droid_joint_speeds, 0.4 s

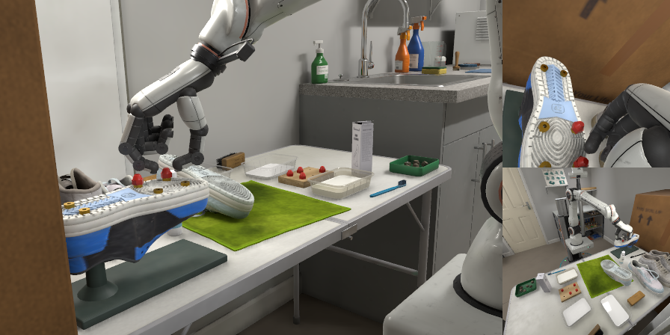R joints -18 2 108 21 51 -73, 548 270 862, 2 2 -100, 54 84 3, 9, tips 24 45 155, 25 88 157, 9 61 105, -14 57 93, -30 55 85. Torso joints 282. Base. Camera -112 767 1072, 66 -71 -24, -74 -67 -3

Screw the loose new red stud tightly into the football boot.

[0.14, 0.50, -0.61, -0.19, 1.22, -1.65, 0.94, 0.000, 0.000, 0.000, 0.000, 0.000, 0.000, 0.000, 0.000, 0.000, 0.000, 0.000, 0.000, 0.000, 0.000, 0.000, 0.000, 0.000, 0.000, 0.000]
